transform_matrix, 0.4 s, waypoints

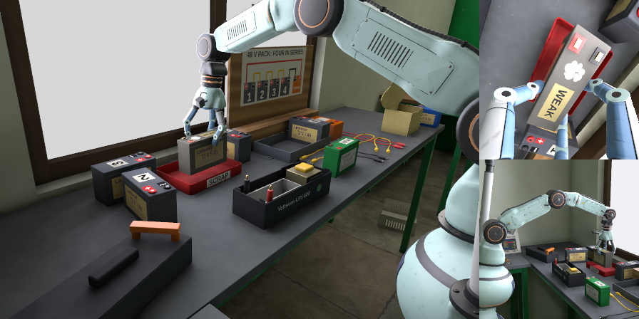R 639 78 124, -1 10 -99, 99 12 0, 64, tips 0 -34 147, 36 25 147, -33 27 146. Base. Camera -140 639 438, 69 -62 -37, -65 -76 4
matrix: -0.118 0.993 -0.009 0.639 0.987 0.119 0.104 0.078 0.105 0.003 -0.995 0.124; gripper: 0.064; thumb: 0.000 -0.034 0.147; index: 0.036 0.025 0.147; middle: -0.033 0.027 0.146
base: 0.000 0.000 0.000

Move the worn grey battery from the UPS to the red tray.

matrix: -0.113 0.993 -0.030 0.643 0.986 0.115 0.118 0.077 0.120 -0.016 -0.993 0.093; gripper: 0.050; thumb: 0.000 0.000 0.131; index: 0.028 0.002 0.142; middle: -0.023 0.001 0.141
